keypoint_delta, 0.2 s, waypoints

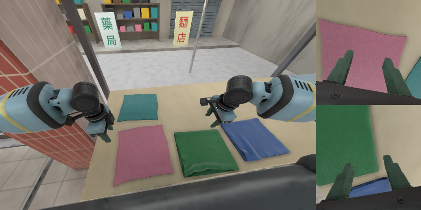R 255 413 313, -3 99 17, -14 -17 97, 50. L -212 415 239, 1 100 -1, -14 1 99, 50. Base. Head -8 45. Camera 1397, 0 71 71, 100 0 0

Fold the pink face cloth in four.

R500500500 L500500500500500499500500499 B503512500
